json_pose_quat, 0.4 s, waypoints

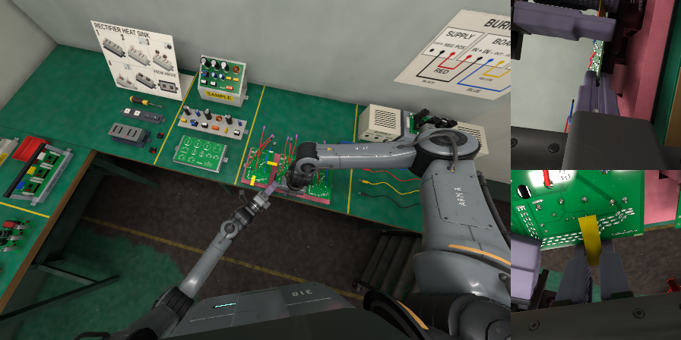R 332 -171 65, -11 4 -99, -37 -93 0, 14. L 377 -121 57, 62 -78 0, -1 0 -100, 2. Base. Camera 211 -7 817, 31 -4 -95, -14 -99 0
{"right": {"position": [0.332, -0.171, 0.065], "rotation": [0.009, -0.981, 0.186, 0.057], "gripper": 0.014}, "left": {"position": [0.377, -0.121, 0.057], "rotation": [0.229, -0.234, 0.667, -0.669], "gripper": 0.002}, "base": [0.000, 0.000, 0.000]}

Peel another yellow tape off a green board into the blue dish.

{"right": {"position": [0.333, -0.170, 0.073], "rotation": [0.020, -0.977, 0.185, 0.101], "gripper": 0.000}, "left": {"position": [0.378, -0.121, 0.057], "rotation": [0.227, -0.226, 0.670, -0.670], "gripper": 0.000}}
